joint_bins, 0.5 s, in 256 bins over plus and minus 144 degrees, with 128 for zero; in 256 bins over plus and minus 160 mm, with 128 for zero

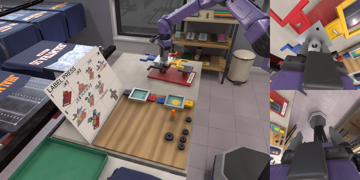R joints 128 20 89 101 89 115 -135, 360 12 389, 0 0 -100, 0 -100 0, 94. L joints 120 1 -29 74 48 -64 -111, 575 419 121, 0 0 -100, -100 4 0, 40. Torso joints 768. Base. Camera -416 963 693, 76 -27 -59, -35 -93 -4

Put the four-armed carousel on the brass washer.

128 128 128 128 128 128 128 255 127 128 128 128 128 129 127 82 128 128 128 128
